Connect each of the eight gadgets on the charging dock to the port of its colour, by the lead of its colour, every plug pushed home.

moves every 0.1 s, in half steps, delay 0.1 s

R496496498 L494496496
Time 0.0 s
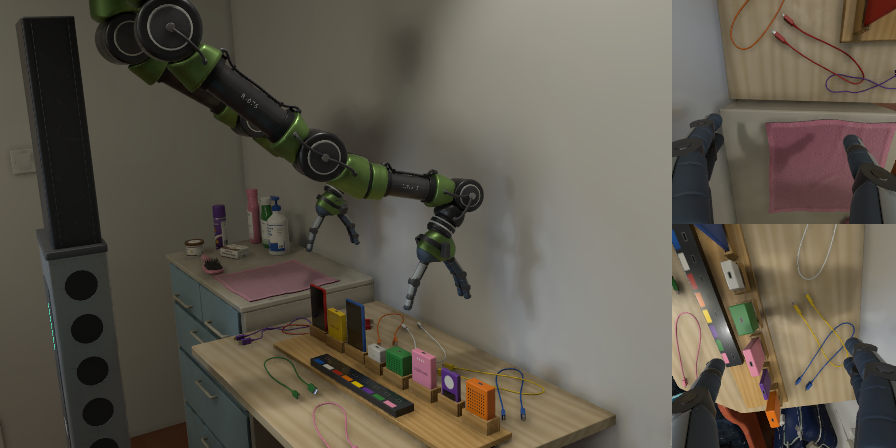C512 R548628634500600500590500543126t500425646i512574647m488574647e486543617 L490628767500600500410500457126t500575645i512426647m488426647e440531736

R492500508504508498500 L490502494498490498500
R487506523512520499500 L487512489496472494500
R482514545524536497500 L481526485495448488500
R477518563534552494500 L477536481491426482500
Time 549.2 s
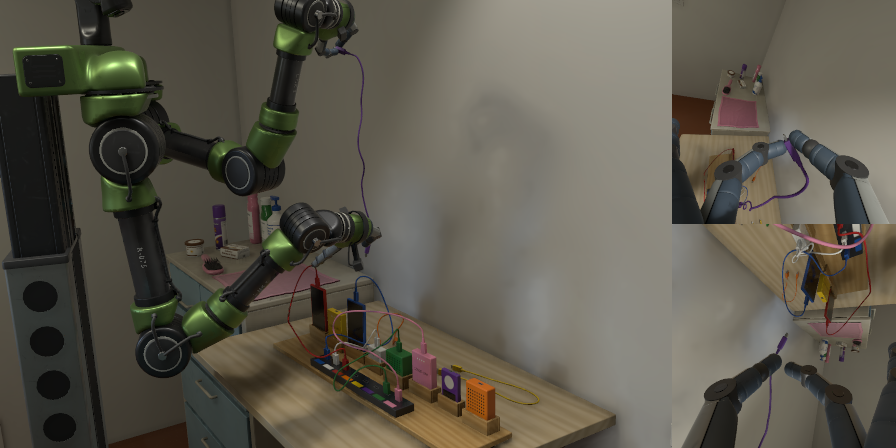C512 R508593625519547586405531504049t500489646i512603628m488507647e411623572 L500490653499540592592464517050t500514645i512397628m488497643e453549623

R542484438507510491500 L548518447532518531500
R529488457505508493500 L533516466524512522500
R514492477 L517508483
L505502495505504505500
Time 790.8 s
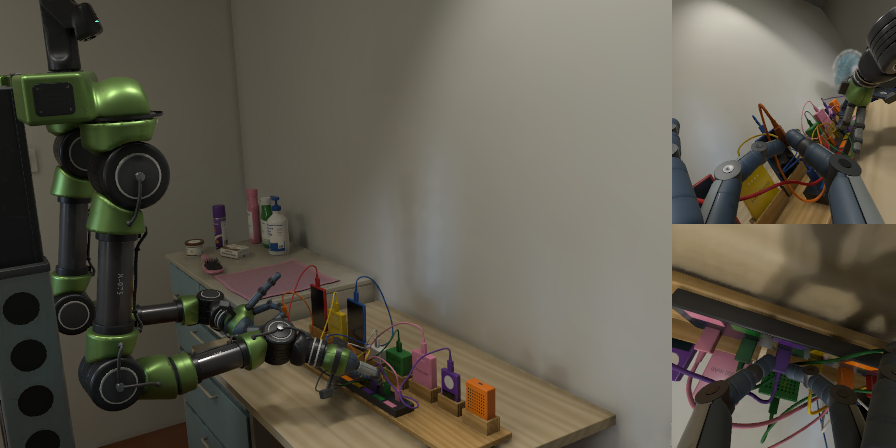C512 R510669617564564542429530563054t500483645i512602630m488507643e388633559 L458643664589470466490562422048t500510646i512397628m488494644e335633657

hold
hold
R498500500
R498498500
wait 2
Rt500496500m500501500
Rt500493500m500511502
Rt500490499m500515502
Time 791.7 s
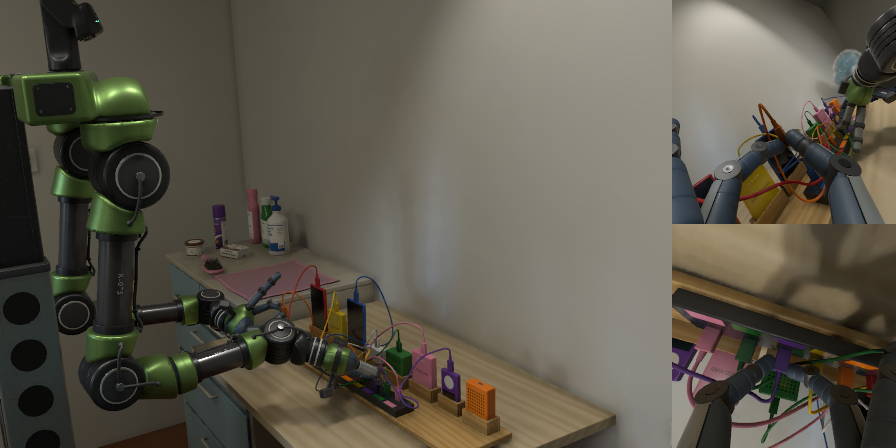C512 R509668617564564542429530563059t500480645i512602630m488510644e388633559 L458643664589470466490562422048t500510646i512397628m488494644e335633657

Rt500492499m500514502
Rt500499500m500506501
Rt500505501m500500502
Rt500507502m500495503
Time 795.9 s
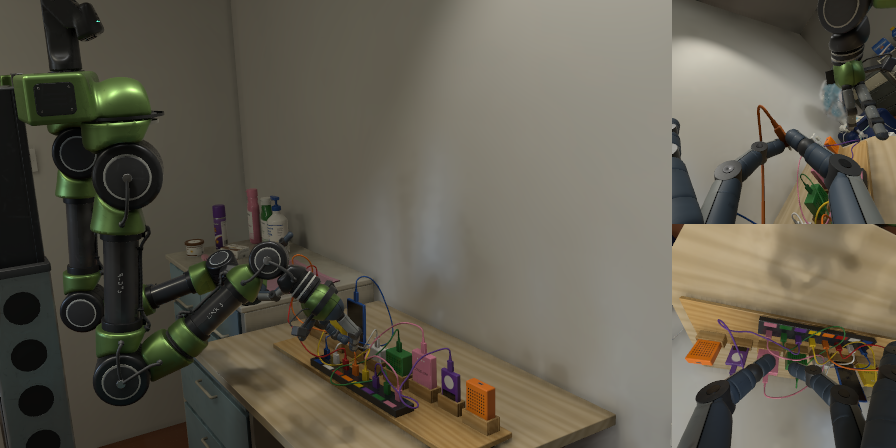C512 R496634589536587534423507564057t500482646i512602630m488511646e391634566 L468612634581468451485570430048t500510646i512397628m488494644e341634665

hold
hold
hold
hold
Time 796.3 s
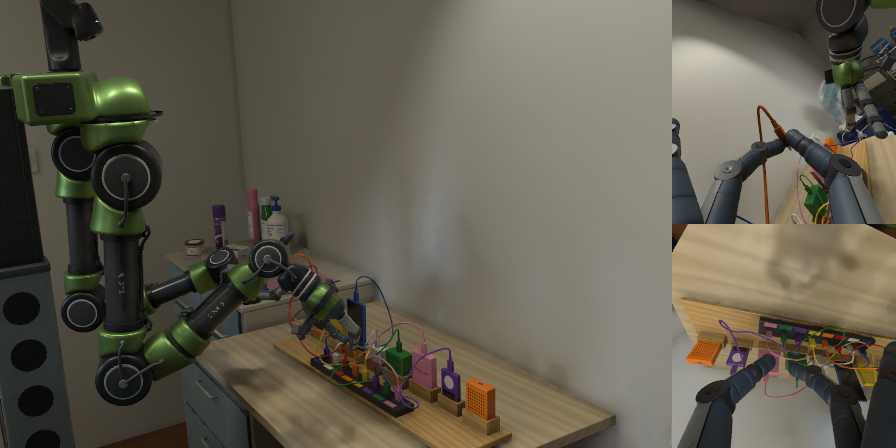C512 R496634589535587534423506564057t500482646i512602630m488511646e392634566 L468611634581469451485570430048t500510646i512397628m488494644e341634665

R500496498 L503498494
R505482490502494502500 L519490476502500500500
R514466481503488506500 L537482453504502502500
R521452470503484510500 L555474433508502505500
R528442465503480512500 L568474420507502507500
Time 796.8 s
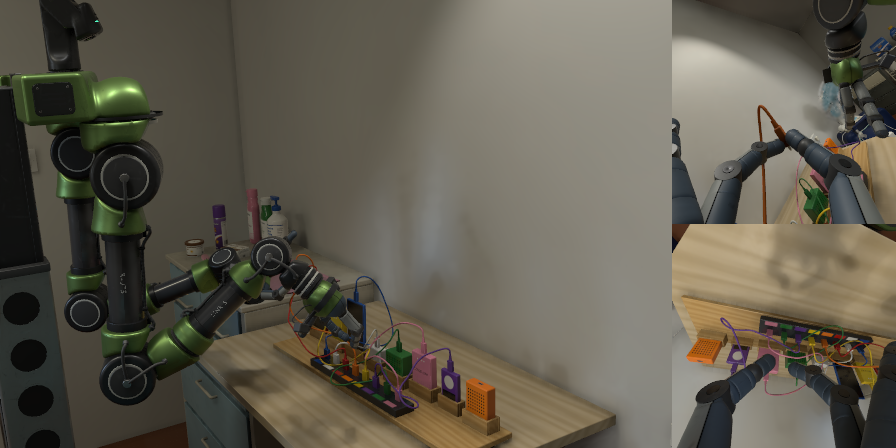C512 R497631587532588536421504561057t500482646i512602630m488511646e399634568 L472610629581470450484571431048t500510646i512397628m488494644e348634666

R534426463505468509500 L579482410507500513500
R540408466508456505500 L590494403506498519500
R543396472508444499500 L598510401506496525500
R542394484507436495500 L604522408505494529500
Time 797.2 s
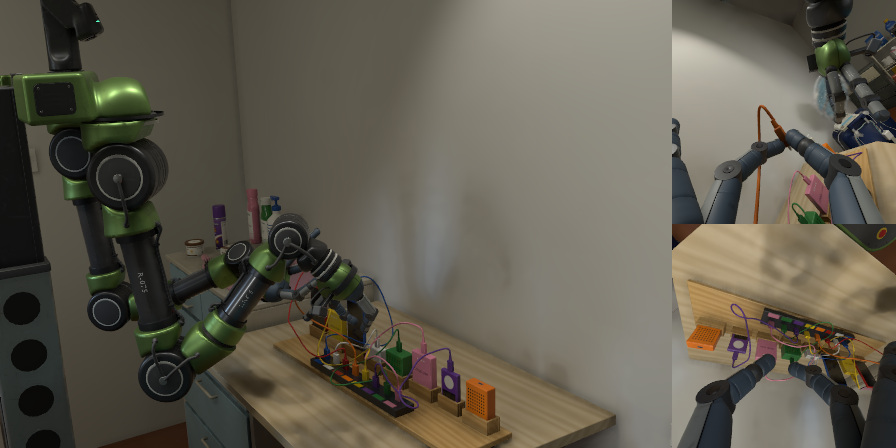C512 R504618581520587544410498544057t500482646i512602630m488511646e423632567 L487608613583478449478572434048t500510647i512397628m488494644e365633664

R536406504507436491500 L603526420503494526500
R528426521507440491500 L593522435502494522500
R519456534507456493500 L569512455500496516500
R510482537507470495500 L545504472499498510500
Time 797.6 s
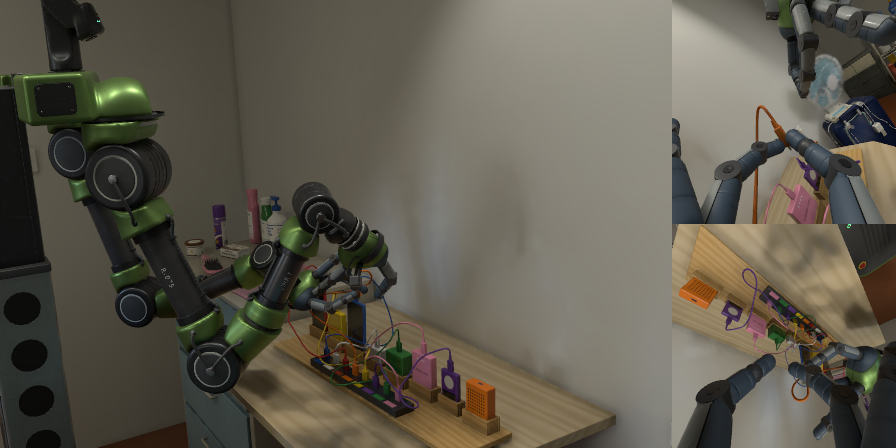C512 R509604581507585552401501512057t500482646i512602630m488511646e439627563 L503612601587490451471570434048t500510647i512397628m488494644e379630659

R503498528 L522498486
hold
hold
hold
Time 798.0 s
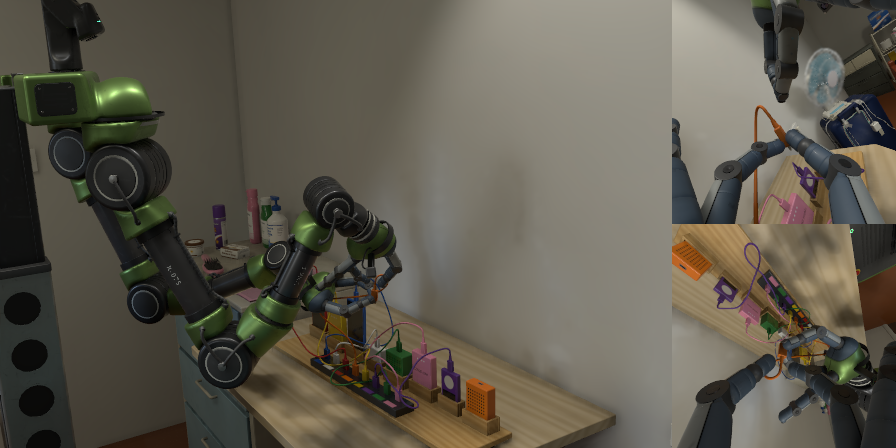C512 R511602586502584554400503499057t500482646i512602630m488511646e442626563 L509612597588494452469568434048t500510647i512397628m488494644e385628657

hold
hold
R496498502
R496498504 L496498504
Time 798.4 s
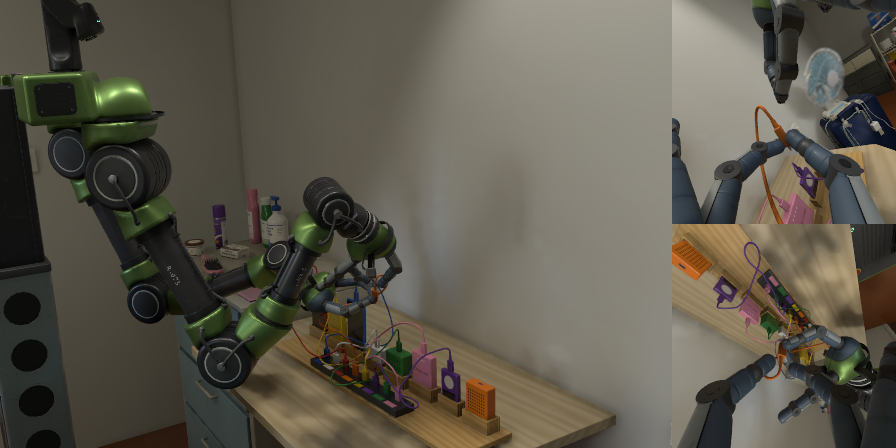C512 R511602586502584555400503499057t500482646i512602630m488511646e442626563 L509612597588494452469568434048t500510647i512397628m488494644e385628657

hold
hold
L498500502
hold
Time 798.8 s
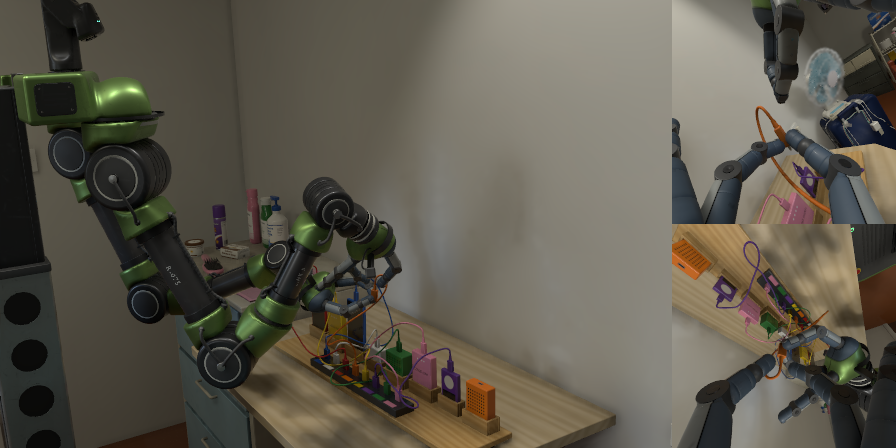C512 R511602587502584555400503499057t500482646i512602630m488511646e442626563 L509612597588494452469568434048t500510647i512397628m488494644e385628657

hold
hold
hold
Rt500496500m500510501
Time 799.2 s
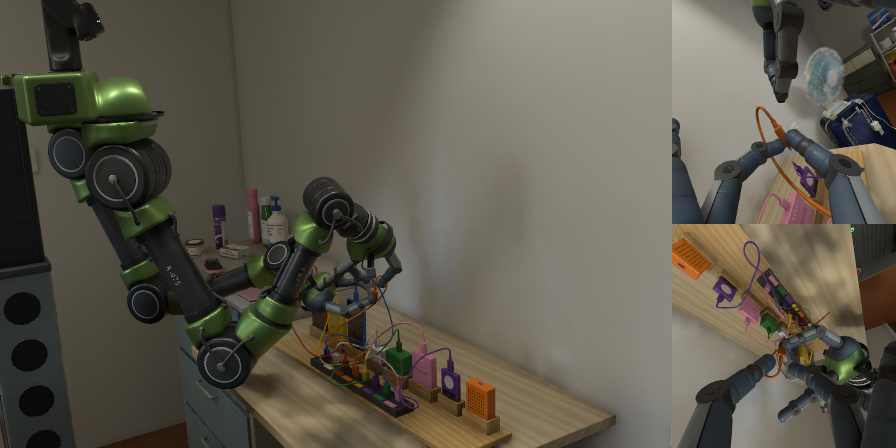C512 R511602587502584555400503499057t500482646i512602630m488511646e442626563 L509613597588494452469568434048t500510647i512397628m488494644e385628657

hold
Rm500508500
hold
hold
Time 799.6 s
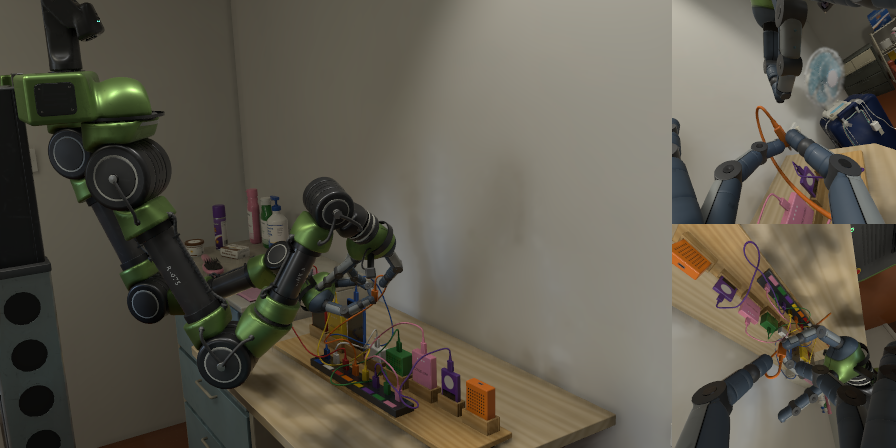C512 R511602587502584555400503499066t500478646i512602630m488520647e442626563 L509613597588494452469568434048t500510647i512397628m488494644e385628657

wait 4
R499510512501500494500
R500524522501500490500
R499532530501500486500
R499532530501502486500
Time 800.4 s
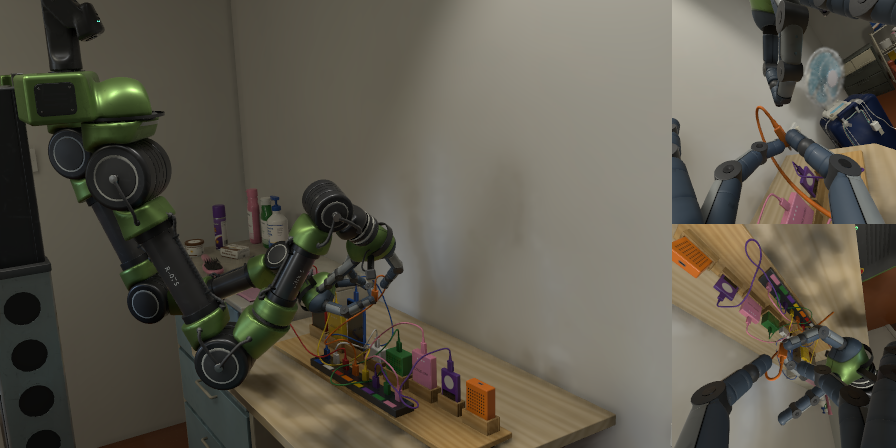C512 R511605589505583555400506499066t500478646i512602630m488521646e438628565 L509613597588494452469568434048t500510647i512397628m488494644e385628657

R501528526
R502524522
R500516516
hold
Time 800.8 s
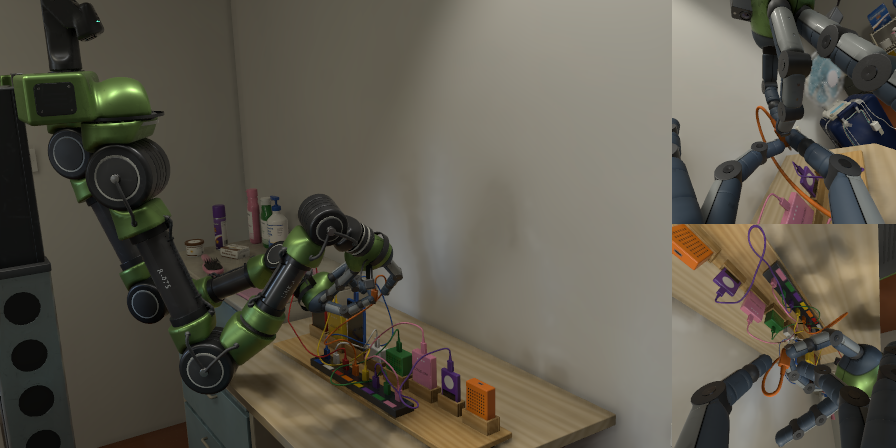C512 R512610593509583555401511500066t500478646i512602630m488521646e432630567 L509613597588494452469568434048t500510647i512397628m488494644e385628657

hold
hold
Rt500509499m500490500
Rm500477491
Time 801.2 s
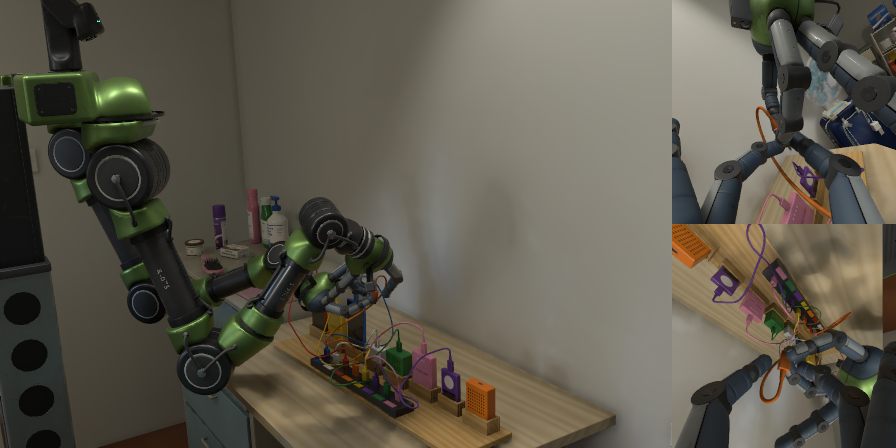C512 R512611594509583555401511500064t500480646i512602630m488519647e431630567 L509613597588494452469568434048t500510647i512397628m488494644e385628657

Rm500477490
Rt500503500m500479489
Rt500505500m500479488
Rt500508499m500479487
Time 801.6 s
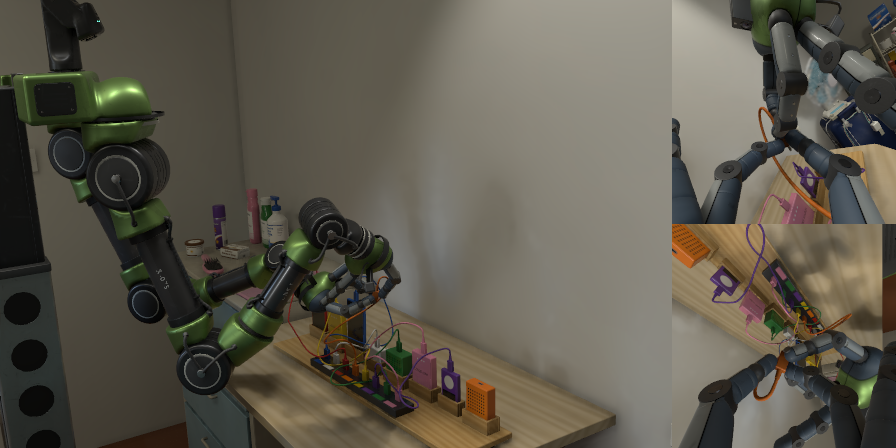C512 R512611594509583555401511500053t500484646i512602630m488506642e431630567 L509612597588494452469568434048t500510647i512397628m488494645e385628657

Rt500512498
Rt500516495
Rt500518493
Rt500520490
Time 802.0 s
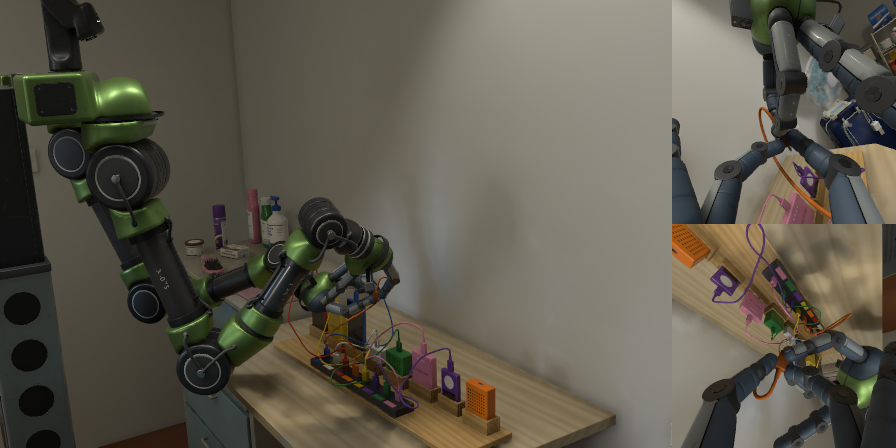C512 R512611594509583555401511500052t500485647i512602630m488507643e431630567 L509612597588494452469568434048t500511647i512397628m488494644e385628657

hold
R498498500
hold
hold
Lt500517500m500486501
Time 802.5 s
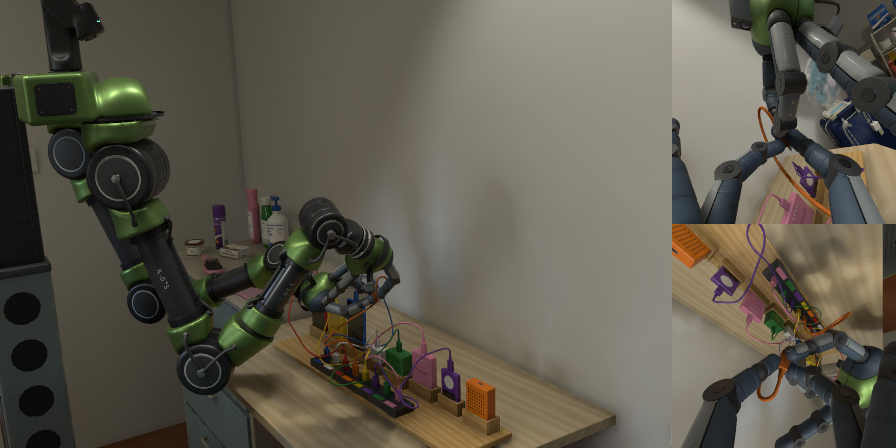C512 R512611594509583555401511500050t500488646i512602630m488509643e431630567 L509613597588494452469568434048t500511647i512397628m488495644e385628657

Lt500514498m500489499
Lt500512496m500489498
Rt500499500 Lt500507498m500486501
Lt500500501m500492503
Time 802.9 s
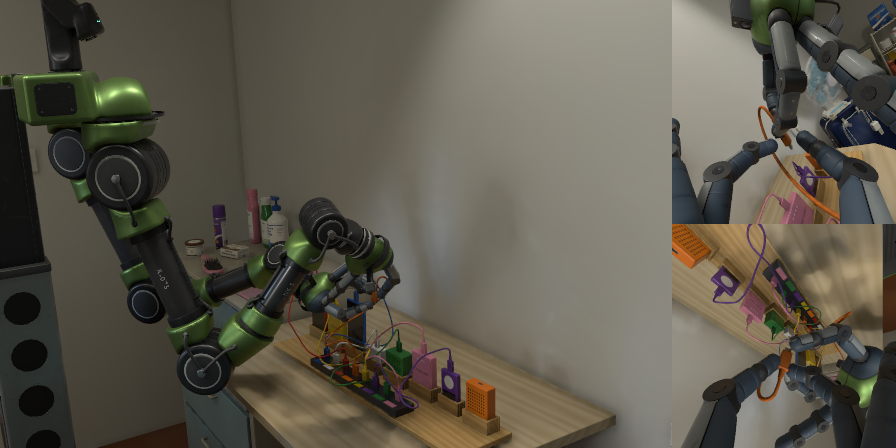C512 R512611594509583555401511500051t500488646i512602630m488509643e431630567 L509613597588494452469568434066t500524644i512397628m488485643e385628657

Rt500501499 Lt500497502m500496503
Rt500509497 Lm500500502
Rt500517494 Lt500497500
Rt500525491
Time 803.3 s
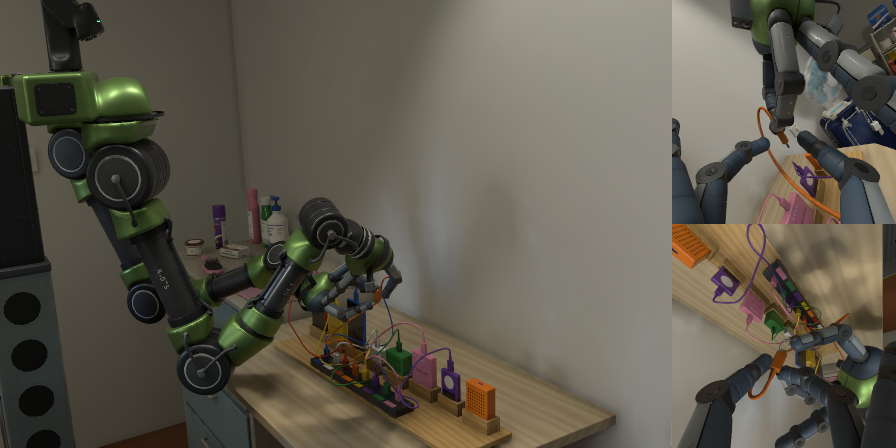C512 R512611594509583555401511500055t500479648i512602630m488502640e431630567 L509613597588494452469568434068t500522646i512397628m488478646e385628657

Lt500499500
Rt500508498
Rt500509496
Rt500512495
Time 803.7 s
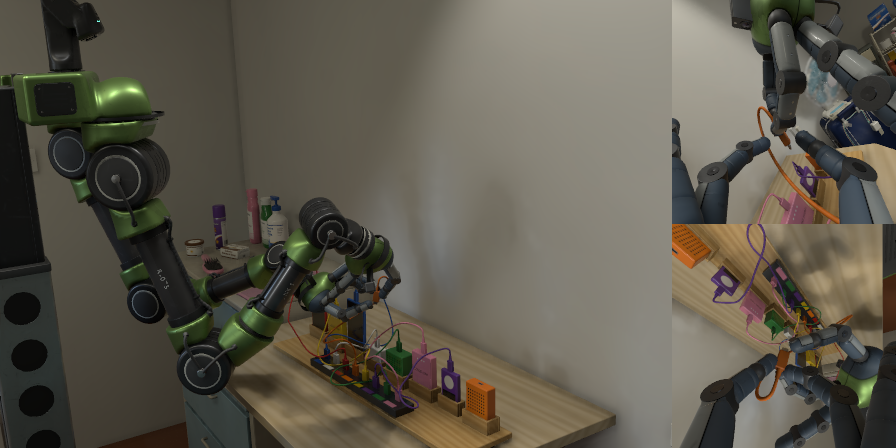C512 R512611594509583555401511500053t500483647i512602630m488505641e431630567 L509613597588494452469568434067t500521645i512397628m488478647e385628657

Rt500518493
Rt500522491
Rt500526488
L498498500498494504500
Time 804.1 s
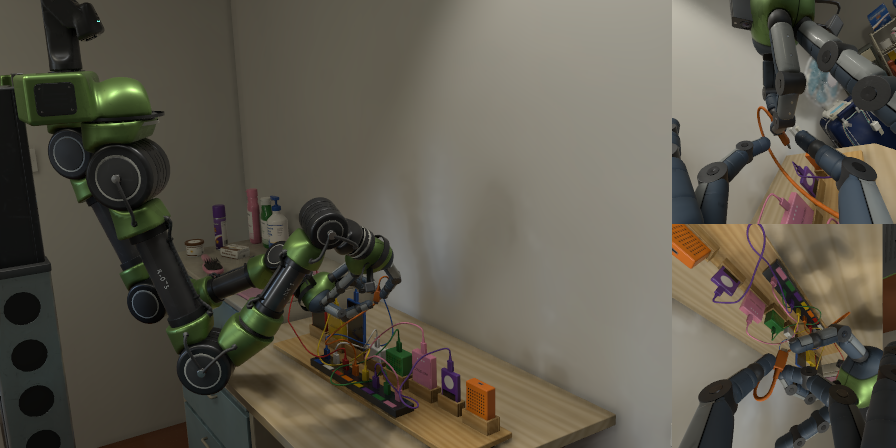C512 R512611594509583555401511500053t500483647i512602630m488505641e431630567 L509613597588494452469568434066t500521645i512397628m488478647e385628657

L500498496495482512500
L503500494492472519500
L505500492492468521500
L505498494492474517500
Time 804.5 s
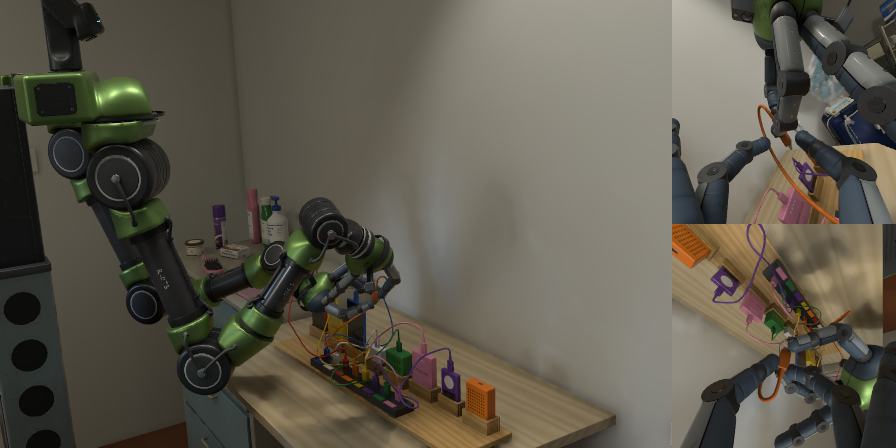C512 R512611594509583555401511500051t500487646i512602630m488508642e431630567 L510613597592499462471564429066t500521645i512397628m488478647e384628655

L504498496
hold
L500500500
hold
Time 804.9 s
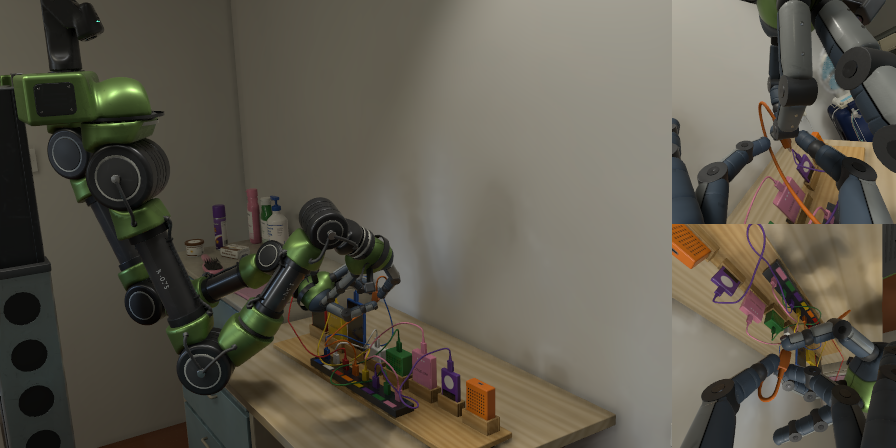C512 R512611594509583555401511500051t500487646i512602630m488508642e431630567 L511613597595504470474560424066t500521645i512397628m488478647e385627654

L498498500
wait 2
Lt500487499m500517497
hold
Lm500516497
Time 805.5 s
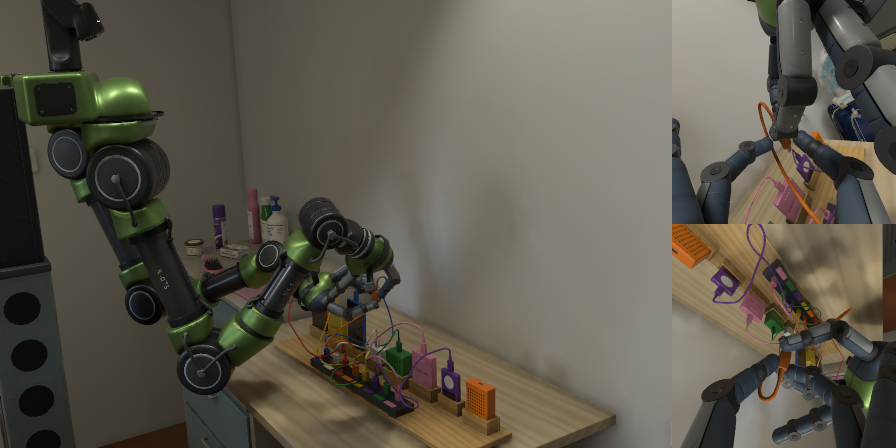C512 R512611594509583555401511500051t500487646i512602630m488508642e431630567 L511613596595504470474560424053t500513645i512397628m488489645e385627654

Lt500492499
Lt500489498m500508498
Lt500486497m500512496
Lt500484495m500516493
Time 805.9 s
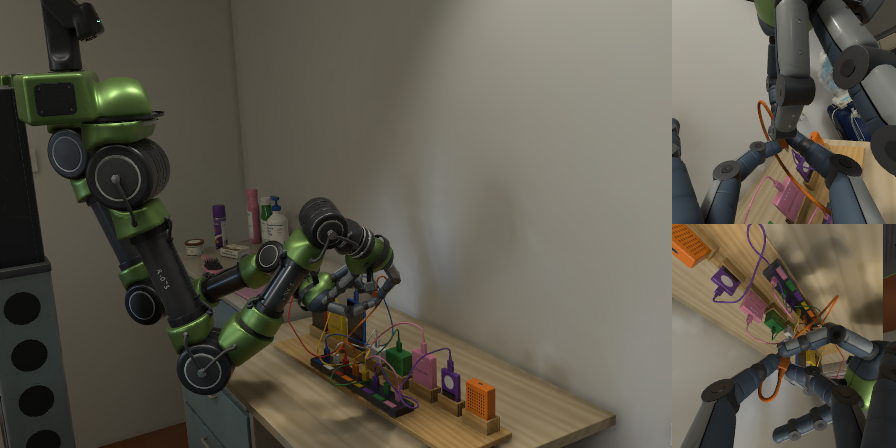C512 R512611594510583556401511500051t500487646i512602630m488508642e432630567 L511613596595504470474560424048t500509647i512397628m488493646e385627654

Lt500483493m500520490
Lt500483490m500522488
Lt500484489
hold
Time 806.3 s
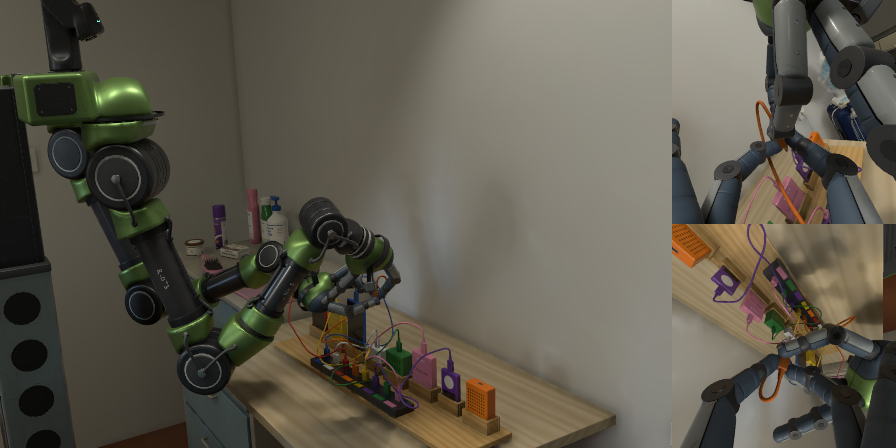C512 R512611594510583556401511500051t500487646i512602630m488508642e432630567 L511613596595504470474560425047t500508646i512397628m488493645e385627654

hold
hold
hold
hold
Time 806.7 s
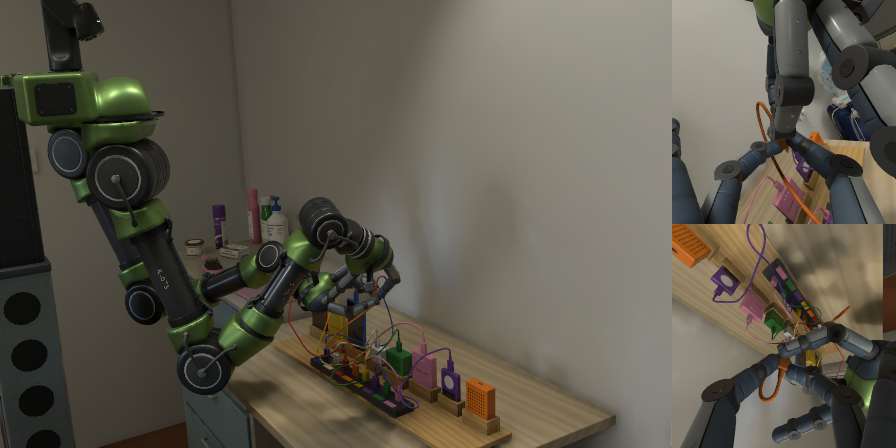C512 R512611594509583556401511500051t500487646i512602630m488508642e432630567 L511613596595504470474560425047t500509645i512397628m488494645e385627654

Rt500489500m500505500
Rt500482499m500512499
Rt500484498m500510498
Rt500490499m500512499
Rt500503500m500509503
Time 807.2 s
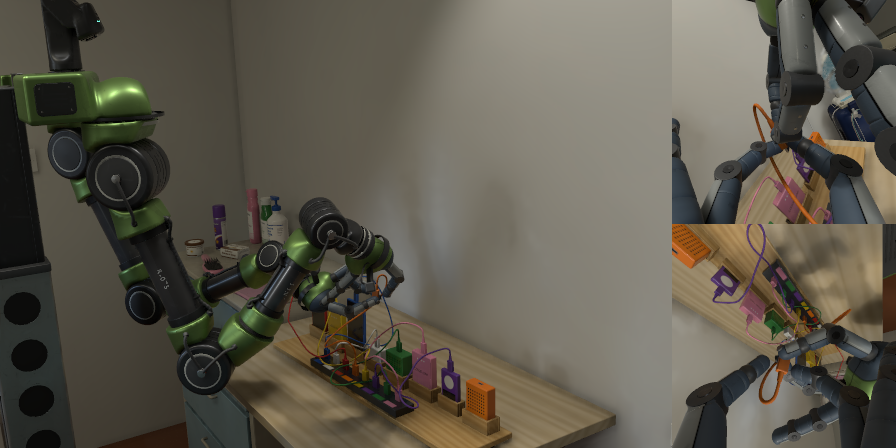C512 R512611594509583555401511500070t500472644i512602630m488517640e431630567 L511613596595504470474560424047t500509645i512397628m488494645e385627654

Rt500507502m500504505
Rt500507501m500499504
Rm500498503
Rt500502500
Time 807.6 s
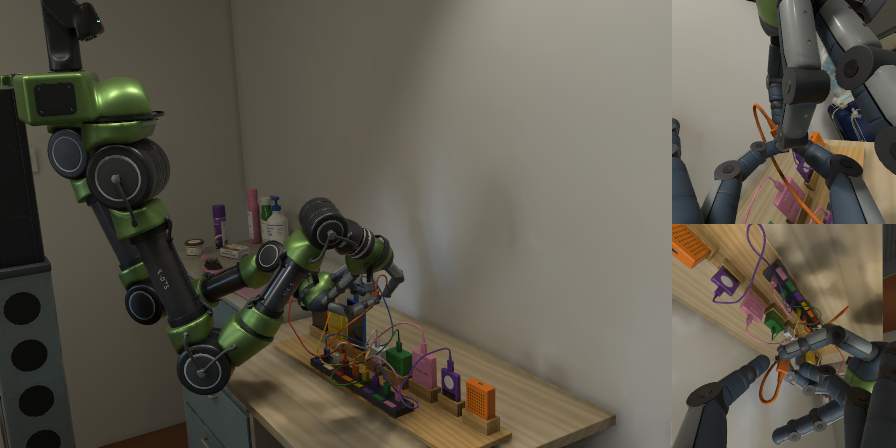C512 R512611594509583555401511500068t500477645i512602630m488522645e431630567 L511613596595504470474560424047t500509645i512397628m488494645e385627654

hold
Rt500501500
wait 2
R498498502494502503500
R500496504487504505500
R500496504485506507500
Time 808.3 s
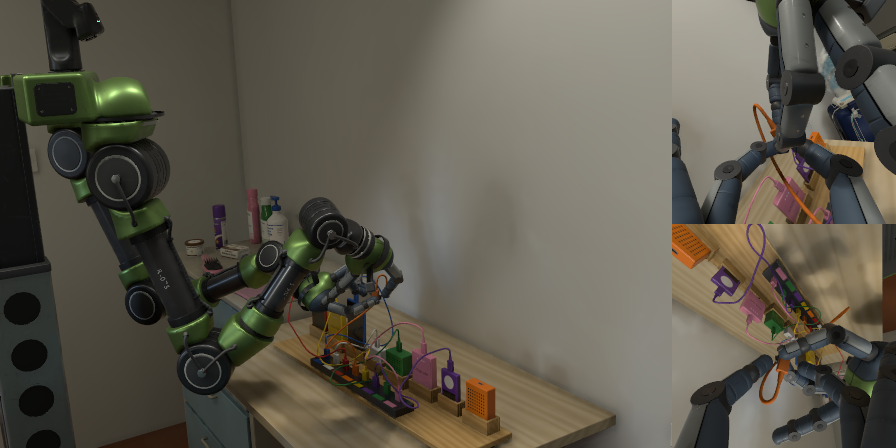C512 R512611594509584554401510501066t500479645i512602630m488522646e433630567 L511613596595504470474560424047t500509645i512397628m488494645e385627654

R500496504485506507500
hold
hold
hold
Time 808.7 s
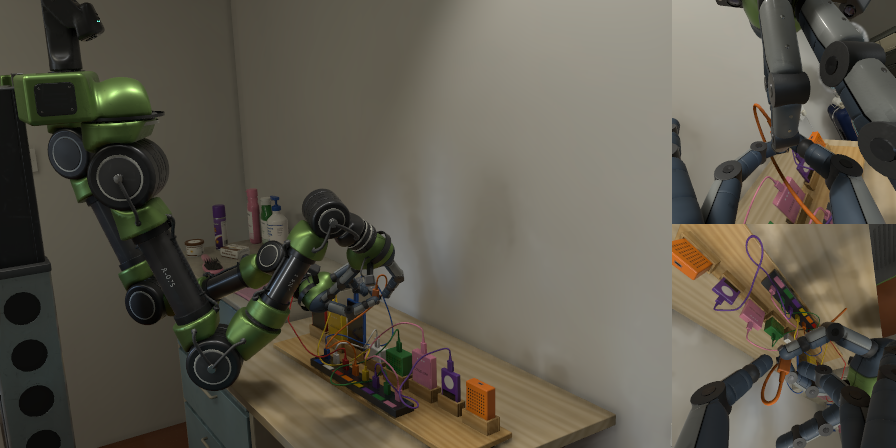C512 R513610594508588547400507503066t500479645i512602630m488522646e436629569 L511613596595504470474560424047t500509645i512397628m488494645e385627654

hold
Rt500509500m500484497
Rm500477491
Rt500507500m500478490
